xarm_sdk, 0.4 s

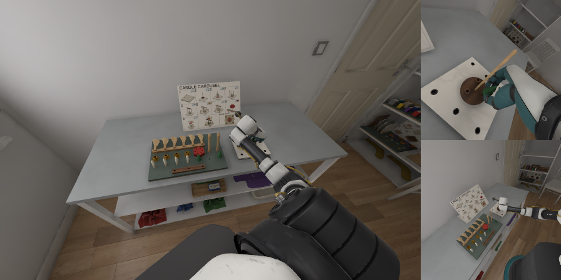R 391 -604 78, 11 -6 -99, -17 -98 4, 17, tips 15 30 124, 24 62 125, 6 63 125, -10 43 56, -22 42 50. Base. Head -36 45. Camera 71 -53 683, 56 -41 -72, -59 -81 1
arm.set_servo_cartesian([391.2, -603.8, 78.3, 177.7, -6.6, -9.8])
arm.set_gripper_position(154)
arm.move_thumb(15.0, 30.4, 124.2)
arm.move_index(23.8, 62.2, 125.4)
arm.move_middle(5.7, 63.3, 125.1)
arm.move_ring(-9.7, 42.5, 55.9)
arm.move_little(-21.9, 41.8, 50.4)
base.move(0.0, 0.0, 0.0)
head.move(-35.9, 44.6)

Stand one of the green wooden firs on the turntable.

arm.set_servo_cartesian([391.6, -603.7, 68.4, 177.7, -6.6, -9.8])
arm.set_gripper_position(21)
arm.move_thumb(15.9, 40.0, 121.5)
arm.move_index(23.0, 57.7, 124.3)
arm.move_middle(5.6, 57.6, 122.7)
arm.move_ring(-10.2, 42.0, 56.4)
arm.move_little(-21.4, 41.3, 51.2)
base.move(0.1, 0.1, 0.0)
